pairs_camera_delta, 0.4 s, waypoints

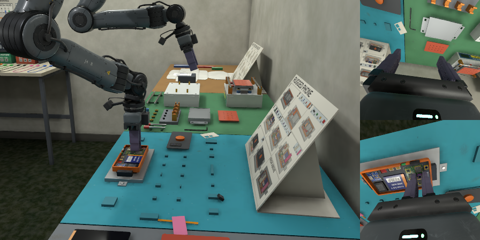R -144 84 1072, -1 95 32, 8 -32 95, 15. L 55 -220 1324, 34 90 27, 7 -31 95, 94. Base. Camera 458, 1 -95 -31

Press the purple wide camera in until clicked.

R: position x=-1 y=-4 z=-5 | L: position x=+0 y=+0 z=+0 rotation rx=-0.1 ry=+0.0 rz=+0.0 | base forward=+0 left=+0 turn_left=+0.0
